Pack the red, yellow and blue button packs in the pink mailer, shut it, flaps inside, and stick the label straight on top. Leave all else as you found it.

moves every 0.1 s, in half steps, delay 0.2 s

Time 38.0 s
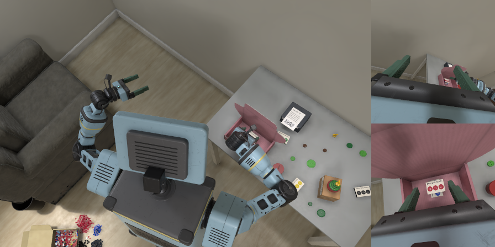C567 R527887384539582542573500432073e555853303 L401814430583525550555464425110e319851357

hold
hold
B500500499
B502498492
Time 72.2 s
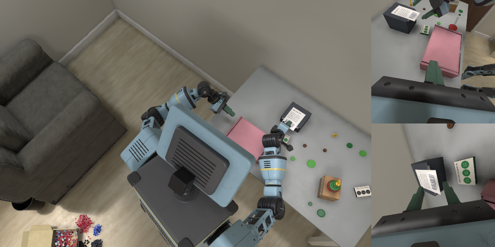C567 R575898394548567556456574449048e541863287 L507886409565561456444500417000e402864400

R516524520499500499483
R511506512
R503490503500500500467
R500480500
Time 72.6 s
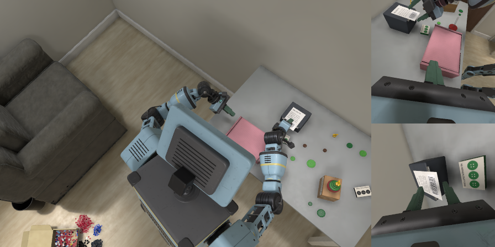C567 R579902399549567556457574449040e539860293 L507886409565562456444500417000e402864400

R504482504
R501492501
hold
hold
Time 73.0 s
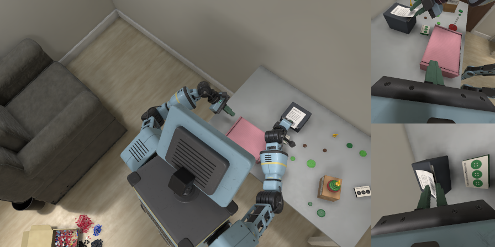C567 R579899399549567556457574449014e540859292 L507886409565562456444500417000e402864400

R500500500500500500486
hold
hold
hold
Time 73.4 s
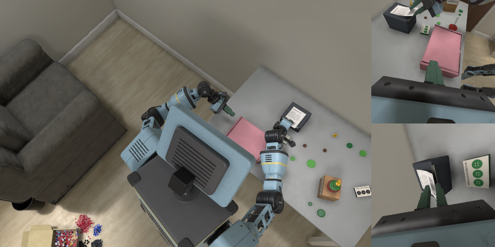C567 R579899399549567556457574449003e540859292 L507886409565562456444500417000e402864400

hold
hold
hold
R504480504
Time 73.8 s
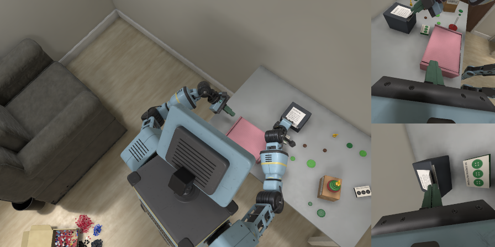C567 R579899399549567556457574449000e540859292 L507886409565561456444500417000e402864400

R508458509
R511438512
R511444512501500501500
R505436511
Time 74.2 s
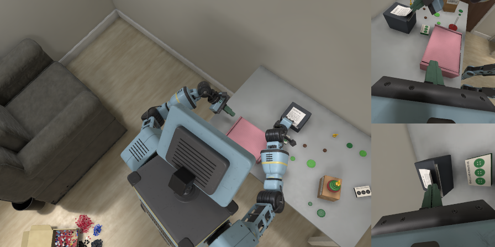C567 R580893400549567556457574449000e542857294 L507886409566561456444500417000e402864400

R491432505
R459450489501500499500
R427478469503500497500
R409500459504500496500
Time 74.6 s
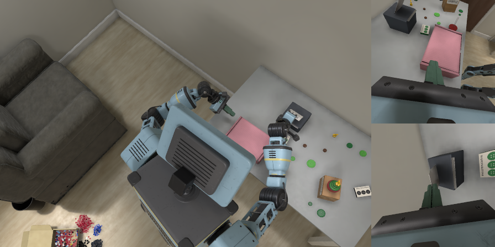C567 R579879402549567557456575450000e544854294 L507886409565561456444500417000e402864400

R407506459504500496500
R405508460504500496500e480542467
R405508457504500496500
R405508457504500496500
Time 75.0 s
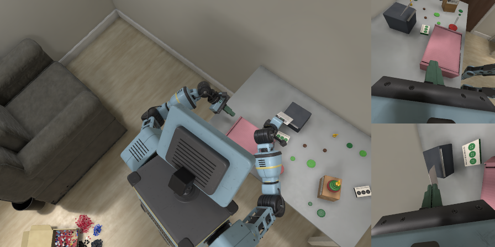C567 R560879393550564559458577452000e540865286 L507886409565561456444500417000e402864400

R404508459503500497500
R404508459503500497500
R405508460504500496500
R407508459504500496500
